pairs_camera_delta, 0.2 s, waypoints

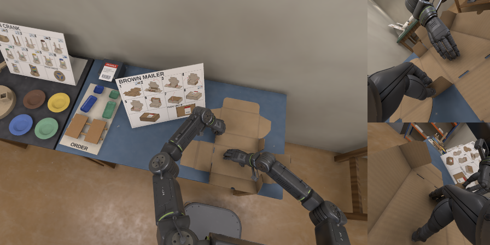R 258 202 1088, -3 34 94, -90 -42 12, 81, tips 13 -10 102, 18 89 104, 3 90 105, -10 90 102, -24 88 86. L 172 55 1095, -1 36 93, -99 -16 5, 1, tips 13 -32 105, 18 -44 105, 3 -45 105, -11 -44 103, -23 -43 92. Base. Camera 1098, 1 -36 -93

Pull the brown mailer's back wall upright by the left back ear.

R: position x=+0 y=+5 z=+10 rotation rx=-1.2 ry=+1.3 rz=-0.5 grip=-8 thumb thumb_x=+0 thumb_y=+4 thumb_z=+1 index index_x=+0 index_y=+1 index_z=+0 middle middle_x=-1 middle_y=-1 middle_z=+2 ring ring_x=+0 ring_y=+0 ring_z=+0 little little_x=+1 little_y=+0 little_z=+0 | L: position x=+0 y=-1 z=+1 rotation rx=-0.1 ry=+0.0 rz=+0.0 thumb thumb_x=+2 thumb_y=-14 thumb_z=-5 index index_x=-1 index_y=+6 index_z=-2 middle middle_x=+0 middle_y=+2 middle_z=-1 ring ring_x=+1 ring_y=+4 ring_z=-2 little little_x=+0 little_y=+1 little_z=+0 | base forward=+0 left=+0 turn_left=+0.0
